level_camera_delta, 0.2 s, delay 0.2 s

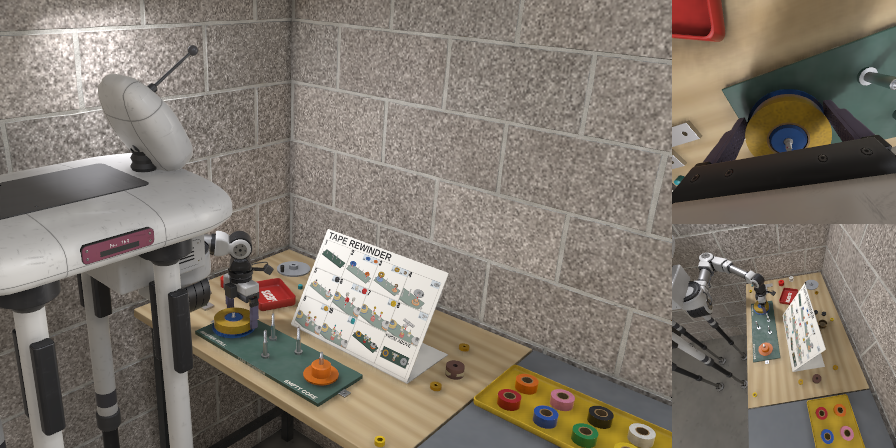R -238 954 1694, 1 100 0, 68 0 -74, 104. Base. Camera 996, 1 36 93, 100 -3 0

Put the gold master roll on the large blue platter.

R500504499500500500490 B500500500
